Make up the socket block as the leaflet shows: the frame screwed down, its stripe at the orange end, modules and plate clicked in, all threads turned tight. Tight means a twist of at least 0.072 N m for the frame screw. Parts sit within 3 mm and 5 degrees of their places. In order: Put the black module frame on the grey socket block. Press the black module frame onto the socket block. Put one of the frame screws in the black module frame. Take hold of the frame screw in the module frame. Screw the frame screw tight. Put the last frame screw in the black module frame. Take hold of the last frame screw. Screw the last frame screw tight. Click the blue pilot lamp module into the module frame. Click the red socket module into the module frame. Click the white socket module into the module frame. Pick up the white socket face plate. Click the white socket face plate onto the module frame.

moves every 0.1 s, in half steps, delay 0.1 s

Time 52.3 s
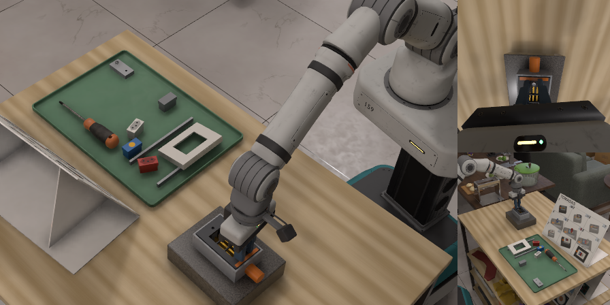C548 R528805455500600500446500416016e583706518

R502498500500388500500
R502498500500388500500
R500500500500388500500
R500500500500388500500
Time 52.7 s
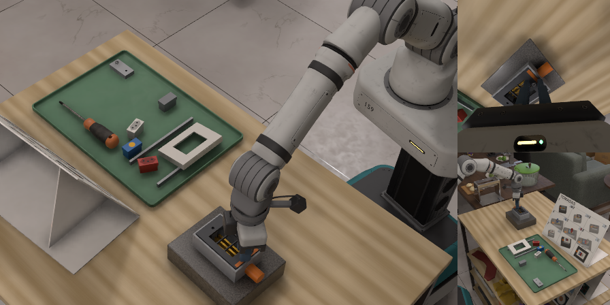C548 R528805455500600500525500403016e583706518

R500500500500388500500
R500500500500388500500
R500500502500388500500
R500498502500388500500
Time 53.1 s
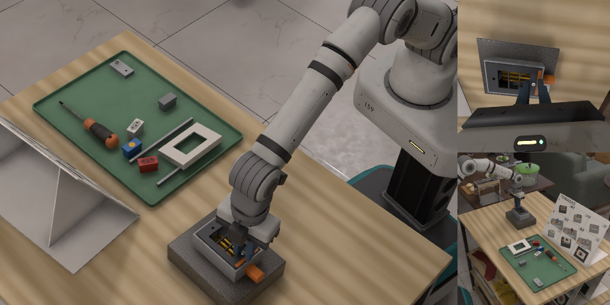C548 R528805455500600499588500453016e583706518

R500498500502388500500
R500500500502388500500
R500500500500388500500
R500500500500388500500
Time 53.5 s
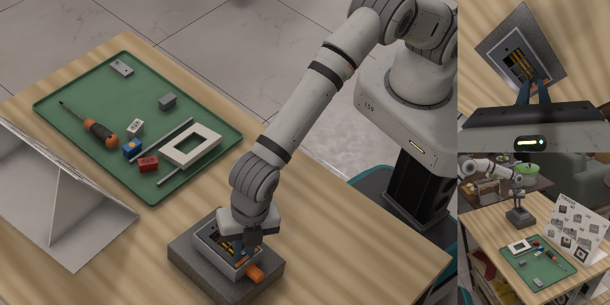C548 R528805455500600500594500533016e583706518

R502498500500388500500
R502500500500388500500
R500500500500388500500
R500500500500388500500
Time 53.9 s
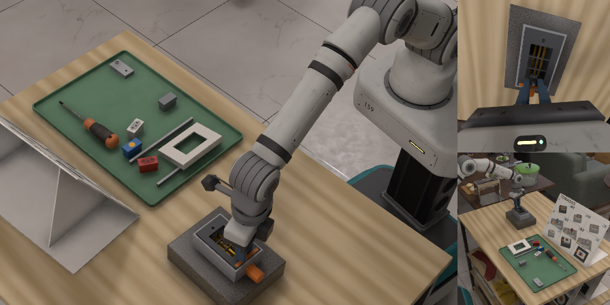C548 R528805455500600500539500592016e584705518

R500498500500388500500
R500498500500392500500
R500498500500410500500
R500500500500432500500
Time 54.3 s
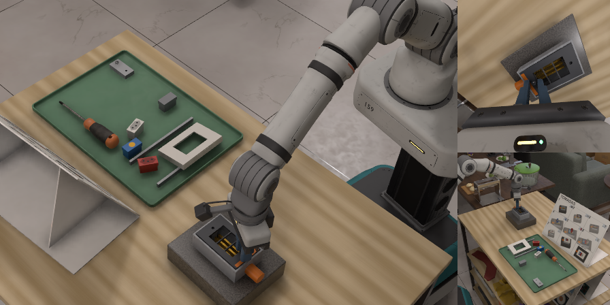C548 R528805455500600500461500592016e583705518

R500500500500462500500
R500500502500486500500
hold
R500500500500500500484
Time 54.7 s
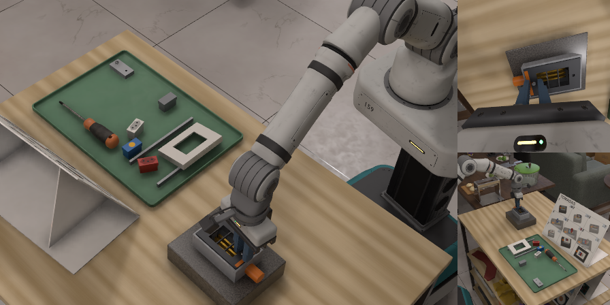C548 R528805455500600500440500580016e583706518

hold
hold
hold
hold
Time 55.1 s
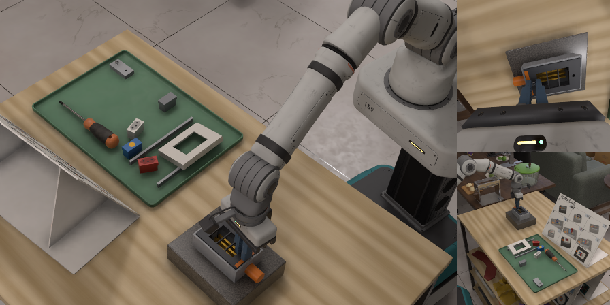C548 R528805455500600500440500580008e583706518

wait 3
R502498500500528500500
R502498500500558500500
R502498500500586500500
R502498500500602500500
